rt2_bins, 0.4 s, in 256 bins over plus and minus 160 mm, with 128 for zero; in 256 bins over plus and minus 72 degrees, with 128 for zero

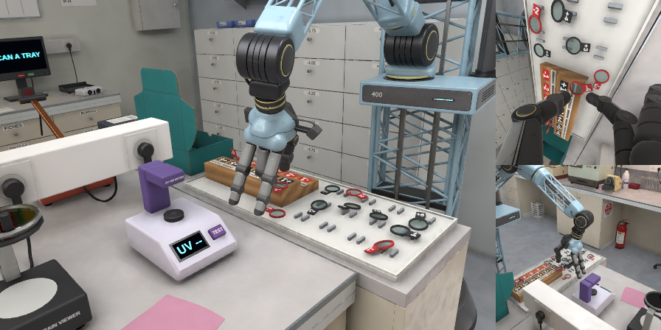R 770 -24 107, -34 -18 -92, 94 4 -35, 27, tips 0 -26 176, 30 122 159, 0 24 178, -30 125 156. Camera 1427 468 430, -70 -62 -35, -65 76 -5

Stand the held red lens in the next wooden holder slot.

0 135 130 123 99 122 81 210 128 128 128 128 128 128 128 128 128 128 128 128
